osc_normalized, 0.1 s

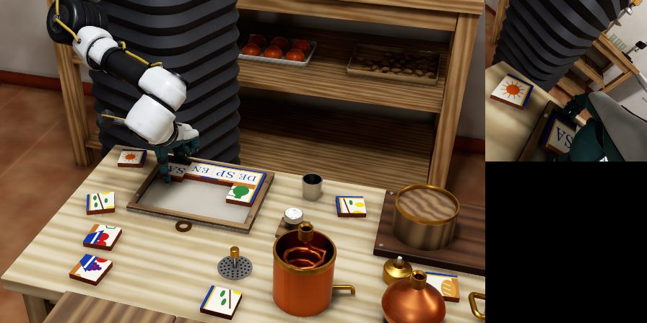R 308 -322 788, -4 11 -99, -36 93 11, 63, tips 15 7 124, 24 85 125, 7 86 126, -10 39 64, -22 39 58. Base. Camera 1154 -1146 1579, -52 65 -56, 78 62 0

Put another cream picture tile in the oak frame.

[-0.009, 0.023, 0.000, 0.000, 0.000, 0.000, -0.32, 0.000, 0.000, 0.000, 0.000, 0.000, 0.000, 0.000, 0.000, 0.000, 0.001, -0.001, 0.009, 0.000, 0.000, 0.000, 0.000, 0.000, 0.000]
